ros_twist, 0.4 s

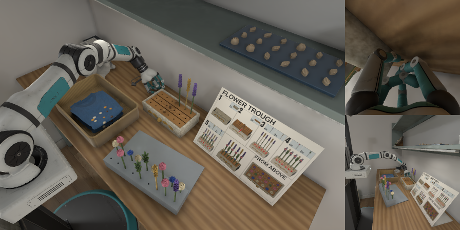R 759 164 27, 23 -57 -79, 97 15 17, 18, tips 0 -19 143, -10 3 116, 9 13 146, -9 13 146, 21 7 90. Base. Camera 181 -519 847, 46 46 -76, 72 -70 2

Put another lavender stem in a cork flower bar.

twist: {linear: {x: 0.007, y: -0.017, z: -0.023}, angular: {x: 0.00, y: 0.00, z: 0.00}}
gripper: {position: 0.019}
thumb: {thumb_x: 0.000, thumb_y: 0.000, thumb_z: 0.000}
index: {index_x: 0.000, index_y: 0.000, index_z: 0.000}
middle: {middle_x: 0.000, middle_y: 0.000, middle_z: 0.000}
ring: {ring_x: 0.000, ring_y: 0.000, ring_z: 0.000}
little: {little_x: 0.000, little_y: 0.000, little_z: 0.000}
cmd_vel: {linear: {x: 0.000, y: 0.000}, angular: {z: 0.000}}
